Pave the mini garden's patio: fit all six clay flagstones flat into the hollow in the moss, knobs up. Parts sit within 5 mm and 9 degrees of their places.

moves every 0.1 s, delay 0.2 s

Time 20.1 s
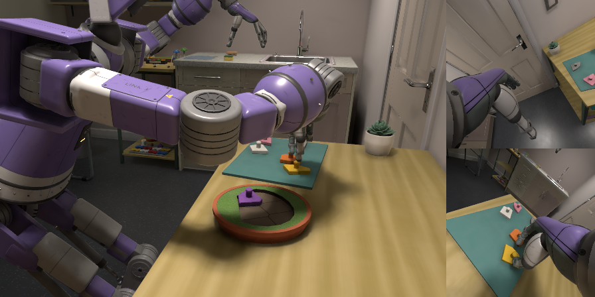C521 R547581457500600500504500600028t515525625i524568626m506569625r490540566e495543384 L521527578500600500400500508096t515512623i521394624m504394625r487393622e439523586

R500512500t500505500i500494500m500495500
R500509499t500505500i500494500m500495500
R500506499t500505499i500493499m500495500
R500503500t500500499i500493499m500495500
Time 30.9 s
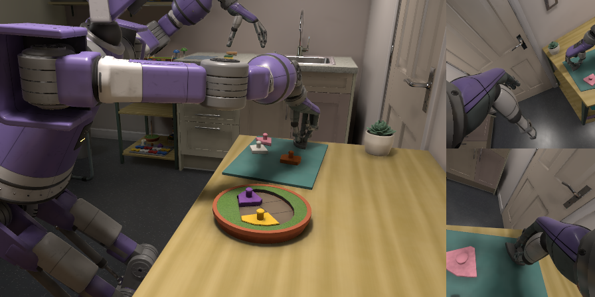C521 R559588505500600500577500563007t515535625i524558625m506558626r490540566e501534425 L521527578500600500400500508096t515512623i521394624m504394625r487393622e439523586

Rr500500498
R500499500
R500495500i499498499r500500498
R500488500
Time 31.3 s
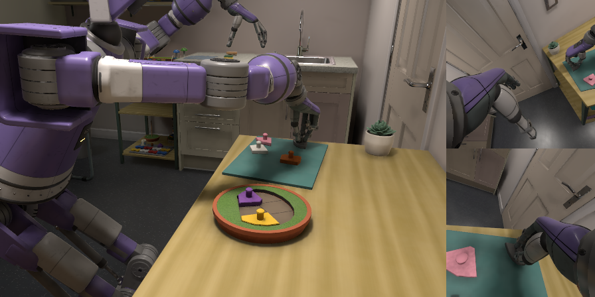C521 R559588505500600500577500563006t515536624i524558626m506557626r490540564e501534425 L521527578500600500400500508096t515512623i521394624m504394625r487393622e439523586

R499477498500501500500
R498469494500504500500
R494468486500511500500e502476484
R490474476500518500500e502474476
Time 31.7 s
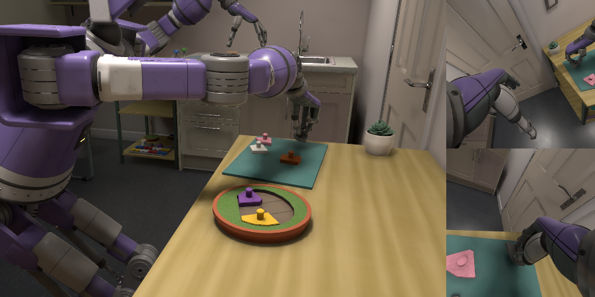C521 R559581504500600500578500562006t515536624i523558625m506557625r490540563e501531425 L521527578500600500400500508096t515512623i521394624m504394625r487393622e439523586

R486485465500526501500e501479470
R483495457500532501500e500485470
R482499455500534500500e498487472
R481501453499536500500e498490477 Le500500500
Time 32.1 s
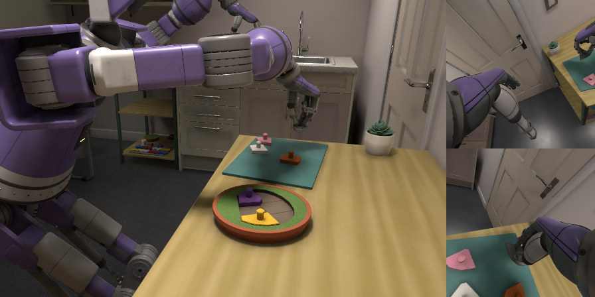C521 R554572492500600500593500536006t515536624i523558625m506557625r490540563e502522415 L521527578500600500400500508096t515512623i521394624m504394625r487393622e439523586

R481501453499536501500t499502500r500501499e498493482
R481501453499536501500e497494482
R482500454499535501500e497495484
R481500453499536501500e497497484
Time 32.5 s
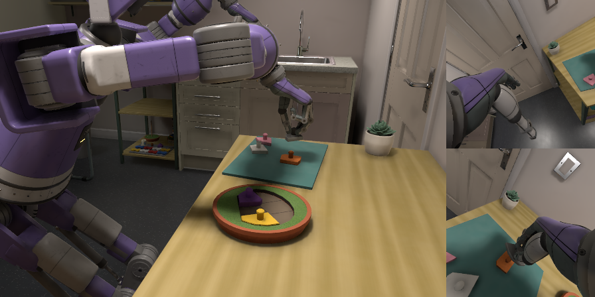C521 R546572472501600501599500484007t515536624i523558625m506557625r490541562e501517404 L521527578500600500400500508096t515512623i521394624m504394625r487393622e439524586

R480501453499537501500e497495486
R481500454499536501500e494483488
R482500454499535501500e491473487
R481501453499536501500t501503499i500499500e489470488
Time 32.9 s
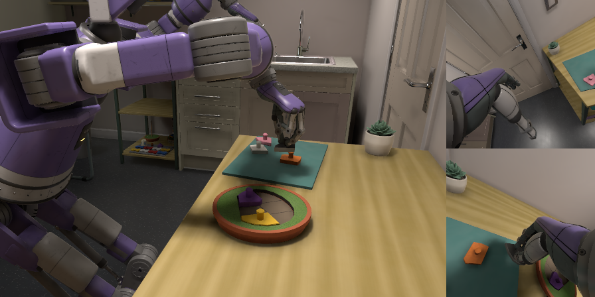C521 R538571452501600501577500436007t514536625i523557625m506557625r490541562e499515396 L521527578500600500400500508096t515512623i521394624m504394625r487393622e439523586

R481502454499536501500e488471489
R481503454500536501500e489480487
R482504456500534501500e491493481
R484506462500529502500e493502479
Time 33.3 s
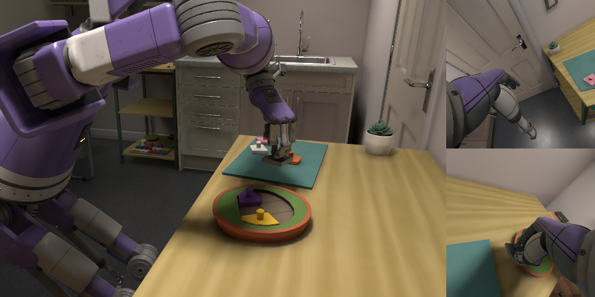C521 R530572432501600500534500406006t515536624i524558626m506557625r490541562e495504391 L521527578500600500400500508096t515512623i521394624m504394625r487393622e439523586

R489507472500522502500e495503485
R493506483499513501500e497498495
R497503492499507500500e498495500
R499501497e498493502
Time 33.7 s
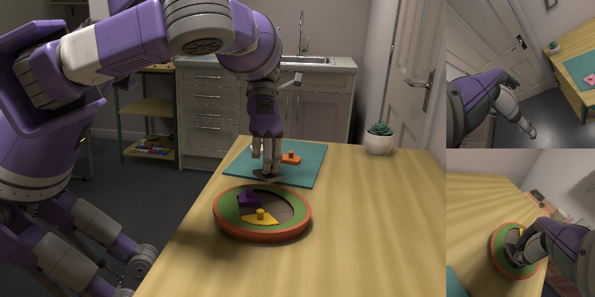C521 R524574418500600500497500400006t515536624i524558626m506557625r490541562e491502383 L521527578500600500400500508096t515512623i521394624m504394625r487393622e439523586

hold
hold
hold
R500504501500501500500
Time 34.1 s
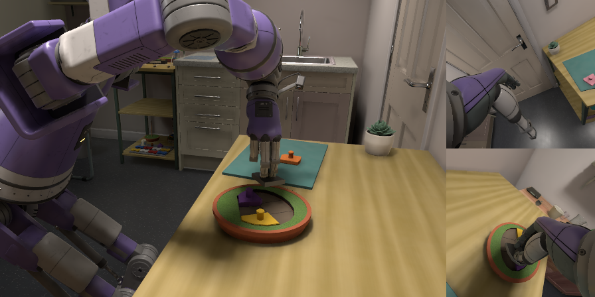C521 R523575416500600500493500400006t515536624i524558626m506557625r490541562e491500383 L521527578500600500400500508096t515512623i521394624m504394625r487393622e439523586

R499508501500503499500
R499511501499503499500
R499511501499502499500
R500511501
R500509500
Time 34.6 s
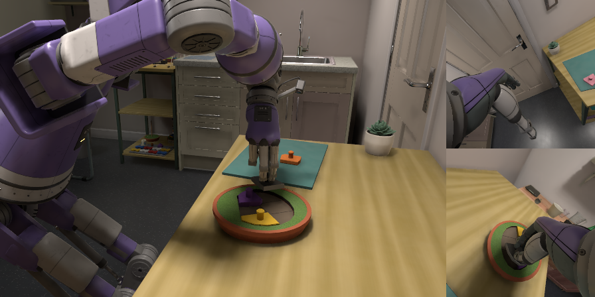C521 R523578417501600499490499401006t515536624i524558626m506557625r490541562e492502384 L521527578500600500400500508096t515512623i521394624m504394625r487393622e439523586

R500508500
R499507500
R499506501
R498505502500499500500
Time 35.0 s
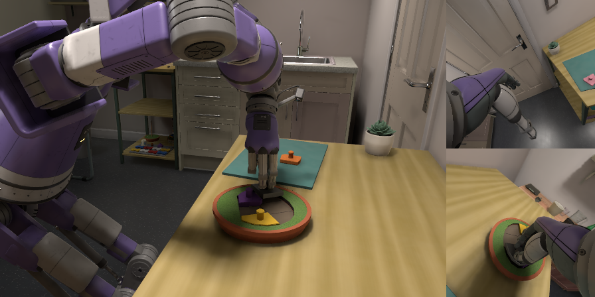C521 R523582417501600499489499401006t515536624i524558626m506557625r490541562e493504384 L521527578500600500400500508096t515512623i521394624m504394625r487393622e439523586

R499504502
R499503501500499500500
hold
hold
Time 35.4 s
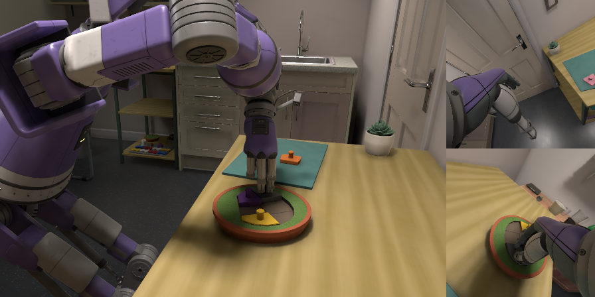C521 R523585417501600499490499401006t515536624i524558626m506557625r490541562e494505385 L521527578500600500400500508096t515512623i521394624m504394625r487393622e439523586

hold
R500501500t500501500
Rt500501500i500499500m500499500
R500500500t500499500i500501500m500501500
R500499500t500498500i500502500m500502500
R500499500t500497500i500503500m500503500
R500497500t500497500i500504500m500504500
R500493500t500492500i500508500m500509500r500500502
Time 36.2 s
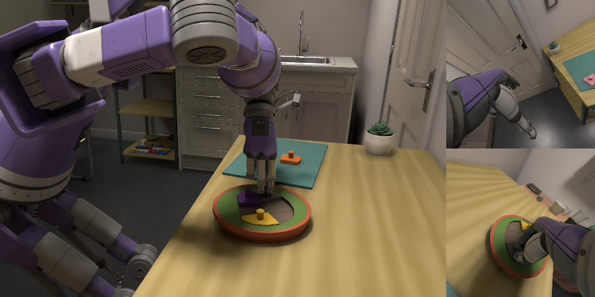C521 R523585417501600499490499400008t515535625i524558626m506558625r490541562e494506385 L521527578500600500400500508096t515512623i521394624m504394625r487393622e439523586

R500488501500499500500t500492500i500508500m500509500r500499503
R502482504500497500500r500499503e496487502
R504477510500494500500
R509481521500488500500r500500501
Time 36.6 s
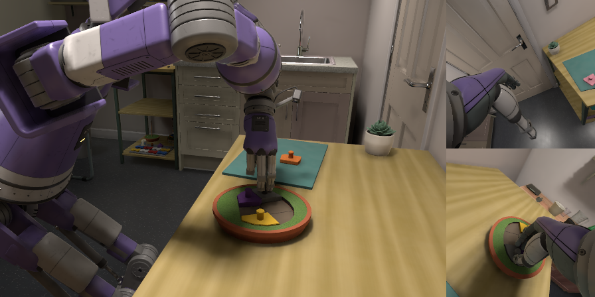C521 R523582418501600499491499400023t515528625i524566626m506566625r490541564e493504384 L521527578500600500400500508096t515512623i521394624m504394625r487393622e439523586

R514489531500481500500r500500501
R517496540500475501500
R520500547500471501500e508499532
R521501549500470500500e507500533
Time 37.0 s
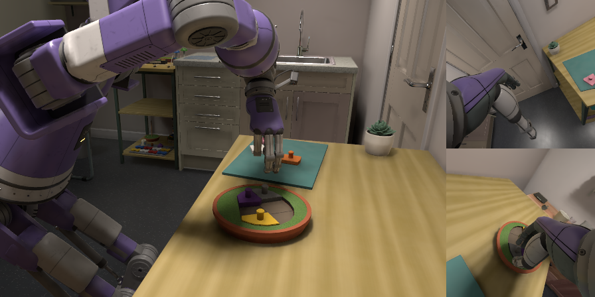C521 R526574426501600499508499400029t515525625i524568626m506569625r490540566e493500390 L521527578500600500400500508096t515512623i521394624m504394625r487393622e439523586

R521501550500469500500e506503529
R521503549501470500500e505505527
R521506549501470500500e504506525
R520509547501471500500e504509523
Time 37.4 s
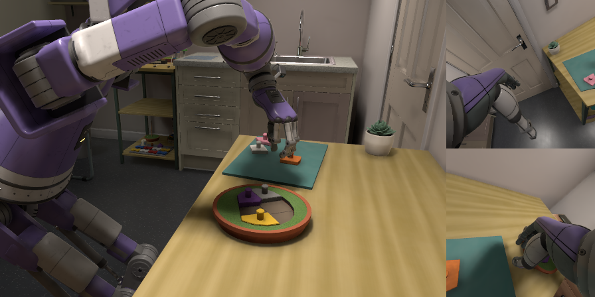C521 R535574447500600499550499414029t515525625i524568626m506569625r490540566e496500404 L521527578500600500400500508096t515512623i521394624m504394625r487393622e439523586

R519511544501472500500
R515512535501478500500e505517514
R511511525501484499500e506521507
R506508514501491499500e505518502
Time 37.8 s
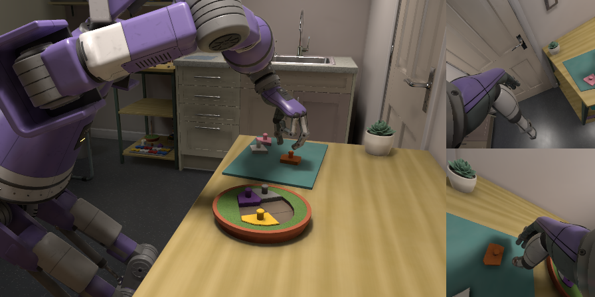C521 R543578467499600499582500442029t515525625i524568626m506569625r490540566e498504414 L521527578500600500400500508096t515512623i521394624m504394625r487393622e439523586

R503505505e503512498
hold
hold
hold
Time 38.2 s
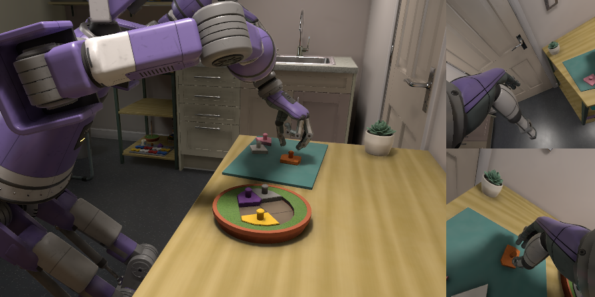C521 R546581474500600500590500456029t515525625i524568626m506569625r490540566e500511416 L521527578500600500400500508096t515512623i521394624m504394625r487393622e439523586

R500506500t500504500i500496500m500497500
R500510500t500506500i500494500m500495500e503512499
R500512500t500506500i500494500m500495500e503516498
R501512500t500505500i500494500m500495500e502514497
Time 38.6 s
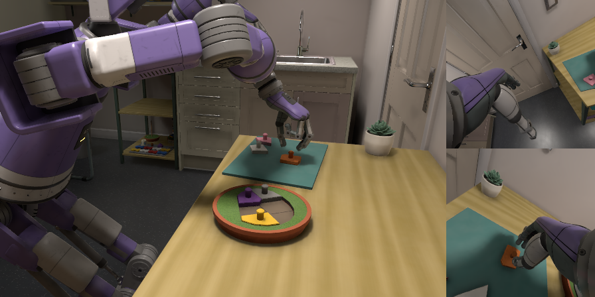C521 R547582474500600500590500456028t515525625i524568626m506568625r490540566e500512416 L521527578500600500400500508096t515512623i521394624m504394625r487393622e439523586

R500510500t500505500i500494500m500495500e502512500
R500506500t500505500i500494500m500495500e501509498
R500503500t500505500i500493500m500495500e501507499
Ri500493500m500495500e500502499
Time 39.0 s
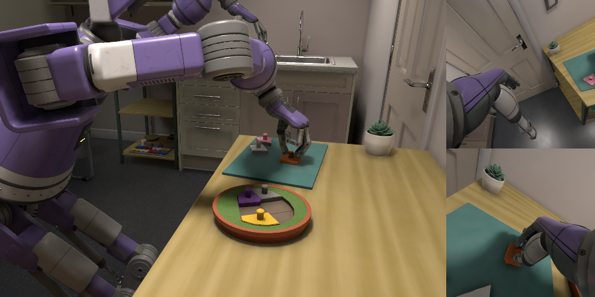C521 R547587474500600500590500455014t515532625i524560626m506562626r490540566e501518415 L521527578500600500400500508096t515512623i521394624m504394625r487393622e439523586

Rt500500499i500498499m500495499 Le502502500
Rm500497500
Rt501506498i499496498m500499499r500500499
Rr500500498
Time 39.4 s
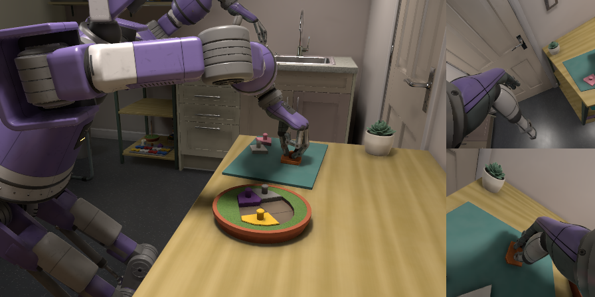C521 R547588474500600500590500455006t515534625i524555627m506557626r490540566e502520415 L521527578500600500400500508096t515512623i521394624m504394625r487393622e439523586

R500499500r500500497
R500494500
R500487500
R500477498500499500500
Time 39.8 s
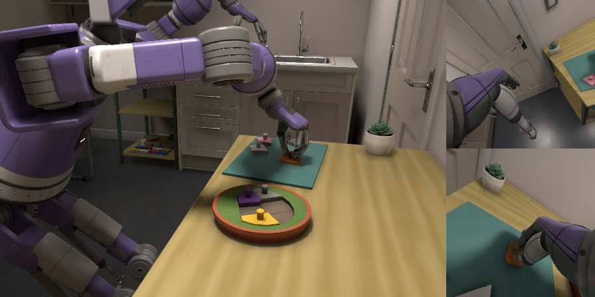C521 R547588474500600500590500456005t515535624i524554626m506557625r490540564e502520415 L521527578500600500400500508096t515512623i521394624m504394625r487393622e439523586

R498469494500498500500
R495470483500495500500e496479477
R492476472500491501500e494480464
R489486459500488501500e490485447
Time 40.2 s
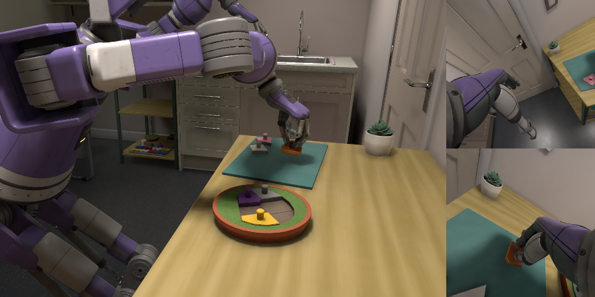C521 R546579473500600500590500457005t515535624i524555626m506557625r490540563e501515413 L521527578500600500400500508096t515512623i521394624m504394625r487393622e439523586

R487496451500486500500e486494439
R485499446500485500500e480498435
R484500447500484501500e474502436
R485500447500484501500e467503437
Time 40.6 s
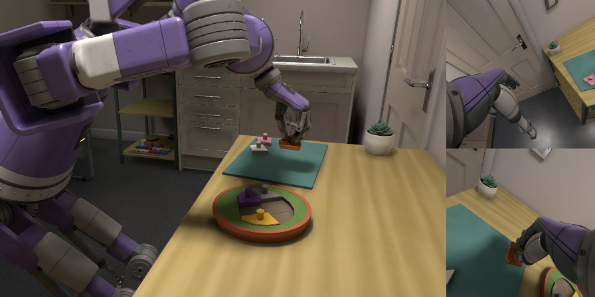C521 R542572456500600500596500473005t515535624i524554626m506557625r490540563e497509391 L521527578500600500400500508096t515512623i521394624m504394625r487393622e439523586

R485500445500484500500e460504439
R485502446500484500500e455509443
R485503447500484501500e451513448
R486505450500485501500e451513457
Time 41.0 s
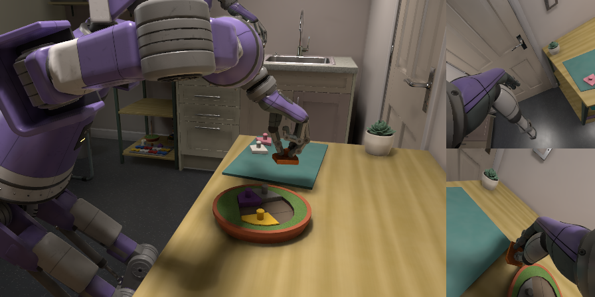C521 R535572433500600500600500496005t515535624i524554626m506557625r490540563e483510364 L521527578500600500400500508096t515512623i521394624m504394625r487393622e439523586

R488505456500487500500e455513467
R491505467500491500500e466511478
R494505480500494500500e480507488 Le502502500
R497504490499497501500
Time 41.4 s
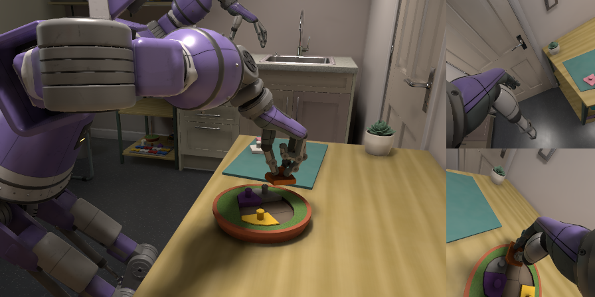C521 R529574412500600501598500519005t515535624i524554626m506557625r490540563e462516345 L521527578500600500400500508096t515512623i521394624m504394625r487393622e439523586

R500502496
hold
R500501501
hold
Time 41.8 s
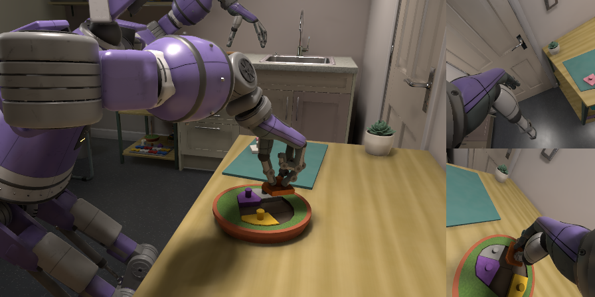C521 R528575406500600500597500524005t515535624i524554626m506557625r490540563e457518342 L521527578500600500400500508096t515512623i521394624m504394625r487393622e439523586

R500500500
R500500500
R499504499502501498500
R498508499503502497500
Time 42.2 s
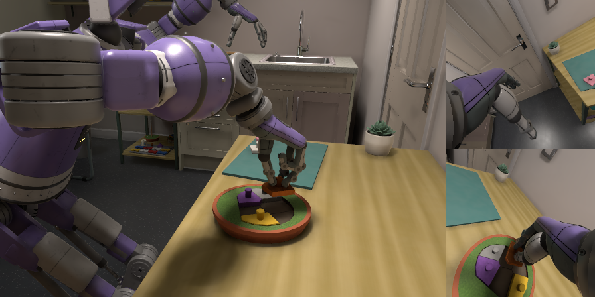C521 R528575406499600500597501524005t515535624i524554626m506557625r490540563e457518342 L521527578500600500400500508096t515512623i521394624m504394625r487393622e439523586

R498510499503502497500
R499511500502502498500
R499510500
R499509500
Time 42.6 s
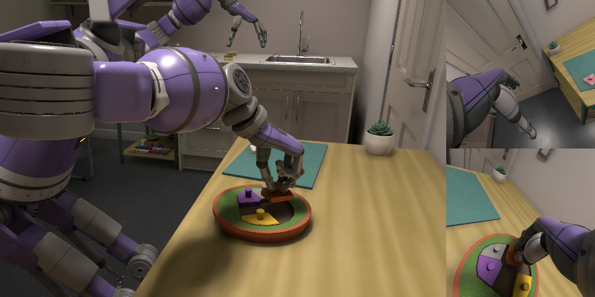C521 R527579406503600503598496521005t515535624i524554626m506557625r490540563e455520341 L521527578500600500400500508096t515512623i521394624m504394625r487393622e439523586

R500508500
R500507501
R500506501
R500505502
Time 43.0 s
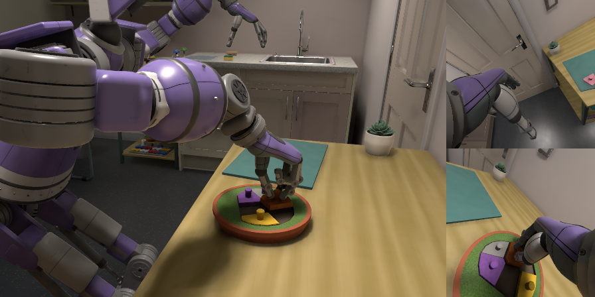C521 R527583406503600504598496521005t515535624i524554626m506557625r490540563e455522341 L521527578500600500400500508096t515512623i521394624m504394625r487393622e439523586

R500503502
R501502501
hold
R500501500
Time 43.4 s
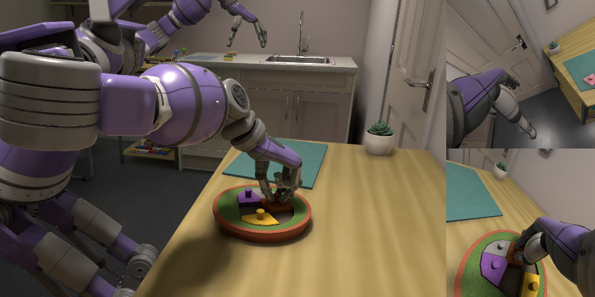C521 R527585407503600504598496521005t515535624i524554626m506557625r490540563e456523341 L521527578500600500400500508096t515512623i521394624m504394625r487393622e439523586

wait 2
R500501500t501503499i499498499m500498499
Rt500501500i500499500m500499500
Rt500499500i500501500m500501500
R500499500t500499500i500501500m500502500
Rt500498500i500502500m500503500
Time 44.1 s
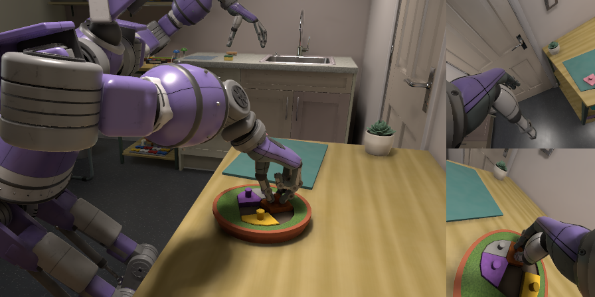C521 R527585407504600504598496521006t515535624i525555626m506557625r490540563e456523341 L521527578500600500400500508096t515512623i521394624m504394625r487393622e439523586

R500497500t500497500i500503500m500503500
R500493500t500494500i500507500m500506500
R500488501501499500500t500491500i499512500m500509500r500500502
R500481505500497500500t501493500
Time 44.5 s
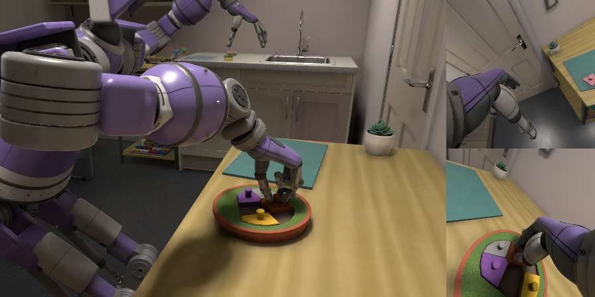C521 R527584407503600504598496521011t514532624i525558626m506560625r490540563e456523341 L521527578500600500400500508096t515512623i521394624m504394625r487393622e439523586

R500476512500493499500r500500502e503488503
R500481527499486500500r500500502e513487507
R500489541499478500500r500500501e523487513
R500497552498472500500e532488520
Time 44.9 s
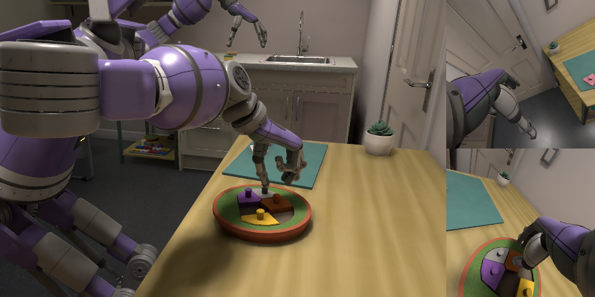C521 R527576411504600504596495529028t515525624i524569626m506568625r490540565e456520341 L521526578500600500400500508096t515512623i521394624m504394625r487393622e439523586

R501499559498468499500e539490528
R500500564499465500500e541493532
R500499562499466500500e541496538
R500500563499466500500e541500543
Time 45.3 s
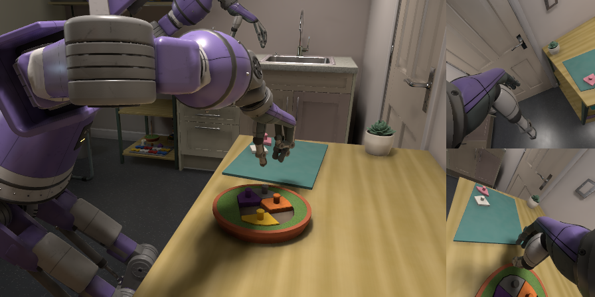C521 R527574434503600502575497566029t515525624i524569626m506568625r490540566e470515350 L521527578500600500400500508096t515512623i521394624m504394625r487393622e439523586

R500501563499466500500e539507546
R500503563499465500500e537517550
R500506563500465500500e534521556
R500510561500467500500
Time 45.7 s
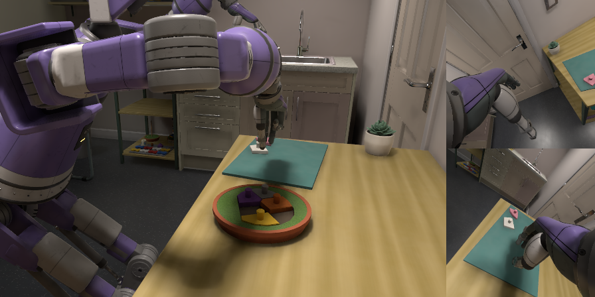C521 R527574461501600501532499595029t515525624i524569626m506568625r490540566e487514368 L521527578500600500400500508096t515512623i521394624m504394625r487393622e439523586

R500512557500469500500
R500512545500475500500
R500510532500482499500
R501507517500490499500
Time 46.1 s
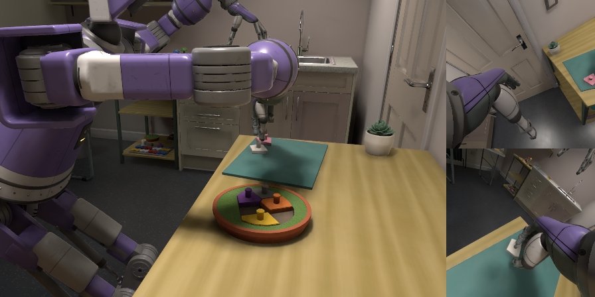C521 R527579487499600500485500599029t515525624i524569626m506568625r490540566e500525394 L521527578500600500400500508096t515512623i521394624m504394625r487393622e439523586

R501504506
R501502500
hold
hold
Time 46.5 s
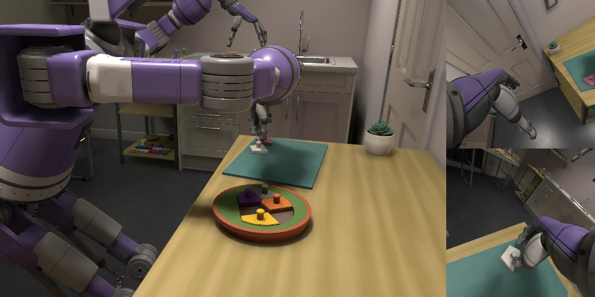C521 R527581493500600500473500596029t515525624i524569626m506568625r490540566e502530406 L521527578500600500400500508096t515512623i521394624m504394625r487393622e439523586

R500500500
R500501500t500503500i500495499m500497500
R500505500t500505500i500493499m500495500
R500509500t500505500m500495500e500501500
R500512500t500505500i500495500m500495500
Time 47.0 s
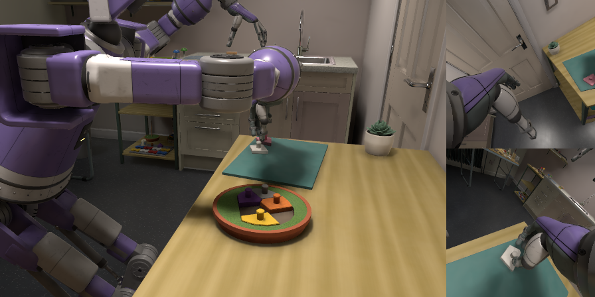C521 R527582493500600500473500596026t515526624i524567626m506567625r490540566e502530406 L521527578500600500400500508096t515512623i521394624m504394625r487393622e439523586

R500511500t500504500i500496500m500495500
R500510500t500504500i500496500m500495500
R500506500t500504500i500495500m500495500
R500503500t500505500i500496500m500495500
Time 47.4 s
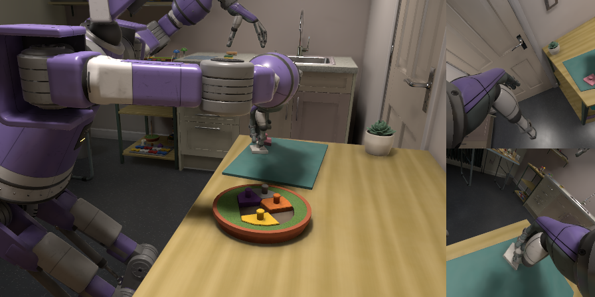C521 R527586493500600500473500596014t515532624i524560625m506561625r490540566e502531406 L521527578500600500400500508096t515512623i521394624m504394625r487393622e439523586

Rt499505500i500495500m500495500
Rt499500500i500495500m500499500
Rt500504498i499499499m500498498r500500499
Rr500500498
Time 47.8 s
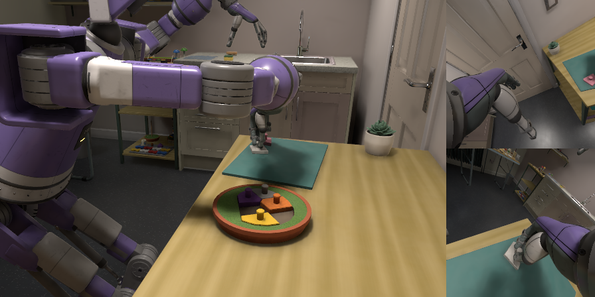C521 R527587493500600500473500596007t515534625i524556626m506557626r490540566e502532406 L521527578500600500400500508096t515512623i521394624m504394625r487393622e439523586

Rm500498499
R500499500r500501498
R500494500
R500488500
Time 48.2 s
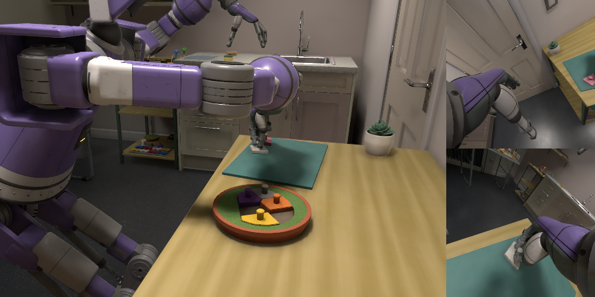C521 R527588493500600500473500596007t515535624i523557625m506557625r490540564e502533406 L521527578500600500400500508096t515512623i521394624m504394625r487393622e439523586

R500477498500501500500
R499469493500503500500
R497469481500509500500e496476474
R496475467500515500500e491475457
